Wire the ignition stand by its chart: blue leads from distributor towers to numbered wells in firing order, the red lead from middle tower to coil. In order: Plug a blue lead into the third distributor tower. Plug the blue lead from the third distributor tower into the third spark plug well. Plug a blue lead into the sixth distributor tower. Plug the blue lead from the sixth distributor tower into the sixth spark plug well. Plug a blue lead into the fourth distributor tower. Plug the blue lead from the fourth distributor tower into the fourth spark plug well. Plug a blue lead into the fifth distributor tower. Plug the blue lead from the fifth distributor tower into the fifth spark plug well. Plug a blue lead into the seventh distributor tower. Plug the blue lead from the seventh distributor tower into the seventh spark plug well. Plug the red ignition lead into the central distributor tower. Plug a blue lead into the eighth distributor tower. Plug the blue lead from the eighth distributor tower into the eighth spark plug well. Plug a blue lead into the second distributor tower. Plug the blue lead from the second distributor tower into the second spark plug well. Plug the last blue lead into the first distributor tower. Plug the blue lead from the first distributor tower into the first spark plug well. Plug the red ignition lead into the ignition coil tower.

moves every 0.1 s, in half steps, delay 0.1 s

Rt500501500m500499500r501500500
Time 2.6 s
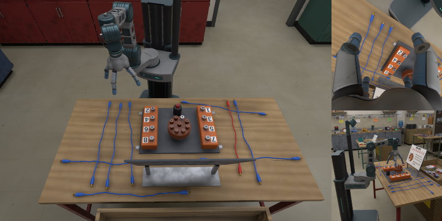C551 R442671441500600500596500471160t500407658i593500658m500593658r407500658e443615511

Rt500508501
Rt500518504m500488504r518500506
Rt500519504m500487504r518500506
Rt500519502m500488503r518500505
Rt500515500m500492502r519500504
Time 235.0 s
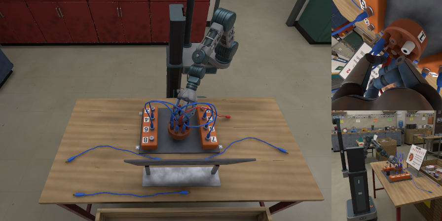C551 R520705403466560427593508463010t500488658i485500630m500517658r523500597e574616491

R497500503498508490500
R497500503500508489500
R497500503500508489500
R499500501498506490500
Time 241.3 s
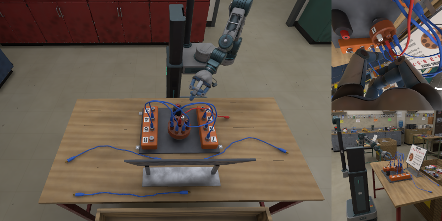C551 R536689425446555436487419442030t500473657i485500630m500522657r523500597e600608515

R509480506468550458500
R511480506468550458500
R510480507470550456500
R510482507470548456500
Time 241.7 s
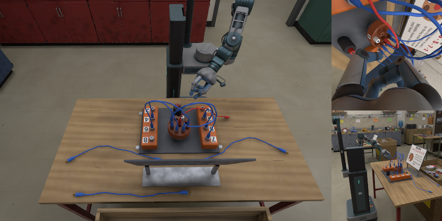C551 R538685427441558443447420474030t500473657i485500630m500522657r523500597e603608517

R509480506470548456500
R511480506470548456500
R511480506471548455500
R511480506470548456500
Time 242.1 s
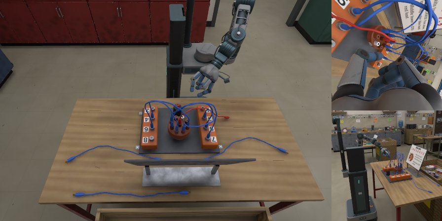C551 R540681429442565451420443519030t500473657i485500630m500522657r523500597e605608519

R510478507470550456500
R511478506471550458500
R511476506470550459500
R516472507471550461500
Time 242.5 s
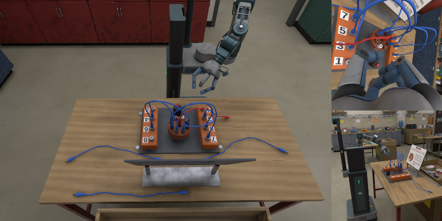C551 R543676430446572456422477558030t500473657i485500630m500522657r523500597e605607520

R521462513474546463500
R524456515477538469500
R517470511487524482500
hold
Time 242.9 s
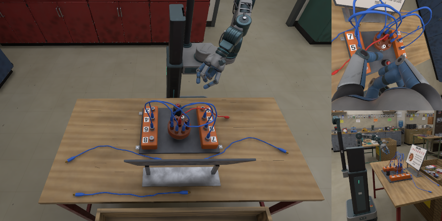C551 R547668432451576457441507581030t500473657i485500630m500522657r523500597e607607524

hold
R499500499500500500500
hold
R500500500
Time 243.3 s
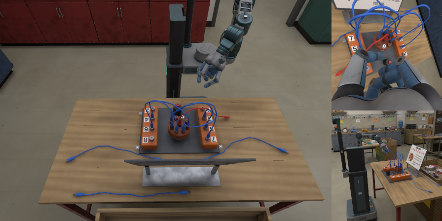C551 R548668433451577458443509582030t500473657i485500630m500522657r523500597e607607524

B497500501
B490500502
B479500505
B467500508
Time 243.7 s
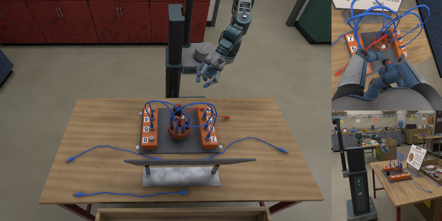C551 R546668433451576458443508582030t500473657i485500630m500522657r523500597e605607524

B457499511
B449499513
B442499513
B438499513
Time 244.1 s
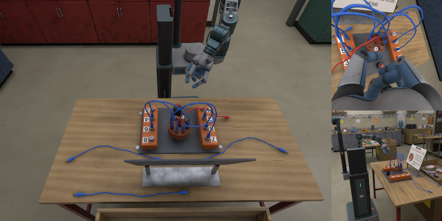C551 R530668432453576456440508580030t500473657i485500630m500522657r523500597e588607525

B435499515
B435499515
B436499514
B440499513
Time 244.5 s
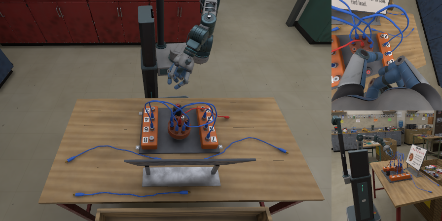C551 R506668429455577454437508577030t500473657i485500630m500522657r523500597e561607526

B446499512
R501500501 B454500510
B463500508
B473500507
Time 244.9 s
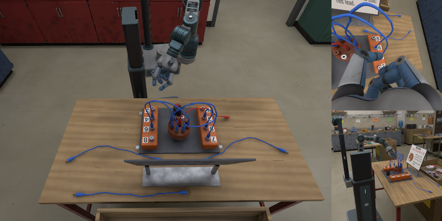C551 R488668427456577453434509575030t500473657i485500630m500522657r523500597e538607525

B485500505
B493500500
B491500497
B482500495
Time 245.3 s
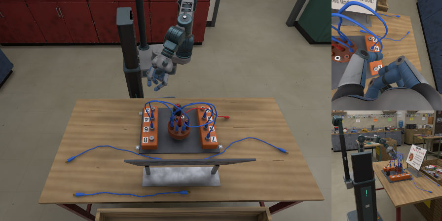C551 R483668426457576452433508574030t500473657i485500630m500522657r523500597e530607525

B470500492
B460500489
B451501486
B444501484
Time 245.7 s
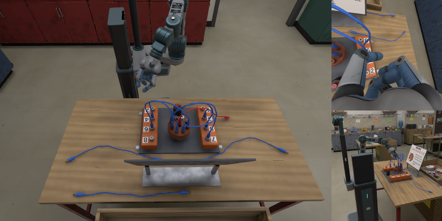C551 R466668424455576453435508576030t500473657i485500630m500522657r523500597e518607522

B439501485
B436501485
B434501483
B435501483
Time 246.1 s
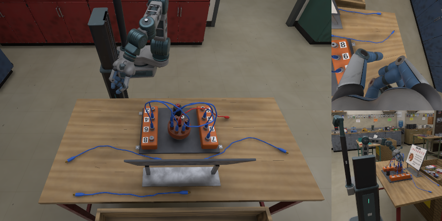C551 R433668422453576456439508579030t500473657i485500630m500522657r523500597e491607517

B439501484
B445501486
B452501488
B460500491
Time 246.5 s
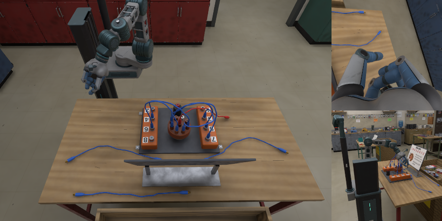C551 R401668421451577458443508582030t500473657i485500630m500522657r523500597e463607513

B470500494
B481500495
hold
hold
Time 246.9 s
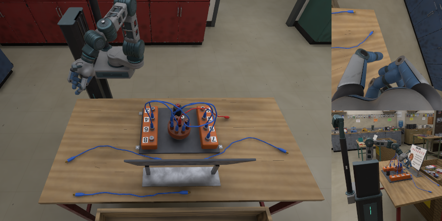C551 R387668421451577459444509583030t500473657i485500630m500522657r523500597e448607512

hold
hold
hold
hold
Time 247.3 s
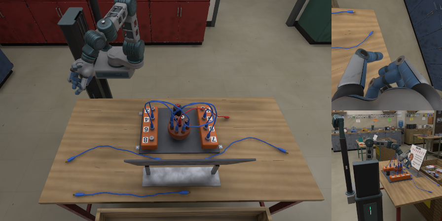C551 R387668421450577459444508583030t500473657i485500630m500522657r523500597e448607512

R494530475
R485560449
R481580434
R482582432
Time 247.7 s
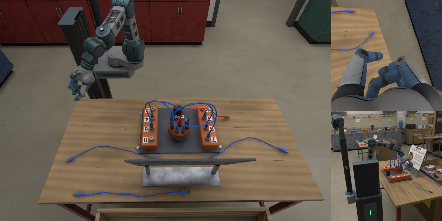C551 R385676414450577459445508583030t500473657i485500630m500522657r523500597e446607506

R484584431
R481586428
R481584428
R482584429
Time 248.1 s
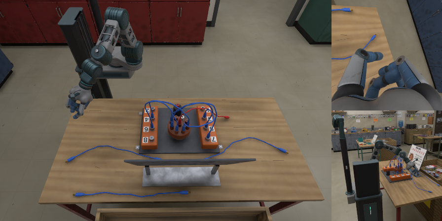C551 R381694400450577460445508583030t500473657i485500630m500522657r523500597e440612488

R482584429
R482584429
R482584429497498500500
R482584429
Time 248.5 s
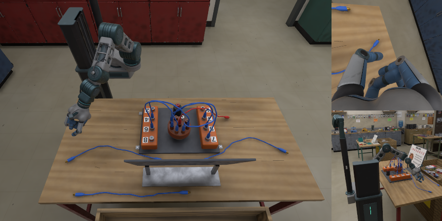C551 R377712385450577460445508583030t500473657i485500630m500522657r523500597e433622469

R482582429
R484580431
R485570441
R490556453
